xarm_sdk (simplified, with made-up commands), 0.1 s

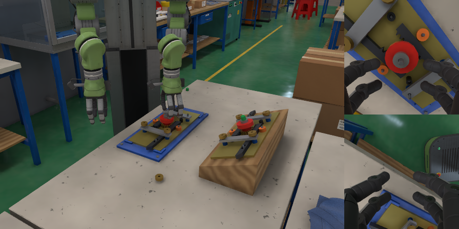R 478 -162 99, 0 0 -100, -99 11 1, 34, tips 19 -25 147, 18 25 147, -18 26 147, -18 -25 147. L 441 108 75, 0 0 -100, -100 -9 0, 60, tips 19 38 139, 18 -38 139, -18 -38 139, -18 38 138. Base. Camera 1471 -79 598, -88 16 -45, 18 98 0
right.set_servo_cartesian([477.9, -162.4, 99.3, 179.7, 0.1, -96.1])
right.set_gripper_position(232)
right.move_thumb(18.9, -25.1, 147.0)
right.move_index(18.4, 25.3, 146.6)
right.move_middle(-18.4, 25.5, 146.7)
right.move_ring(-18.4, -25.4, 146.8)
left.set_servo_cartesian([440.7, 107.7, 74.6, -179.9, 0.1, -85.0])
left.set_gripper_position(406)
left.move_thumb(18.8, 38.0, 139.4)
left.move_index(18.4, -38.3, 139.0)
left.move_middle(-18.4, -38.1, 139.0)
left.move_ring(-18.4, 37.9, 138.5)
base.move(0.0, 0.0, 0.0)

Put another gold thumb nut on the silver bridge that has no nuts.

right.set_servo_cartesian([477.9, -162.3, 99.3, 179.7, 0.1, -96.1])
right.set_gripper_position(234)
right.move_thumb(18.9, -24.7, 146.7)
right.move_index(18.4, 25.4, 146.3)
right.move_middle(-18.4, 25.1, 146.6)
right.move_ring(-18.4, -25.6, 146.5)
left.set_gripper_position(441)
left.move_thumb(18.8, 43.9, 142.3)
left.move_index(18.4, -43.8, 142.0)
left.move_middle(-18.4, -44.1, 141.9)
left.move_ring(-18.4, 43.9, 142.5)
base.move(0.1, 0.0, 0.0)
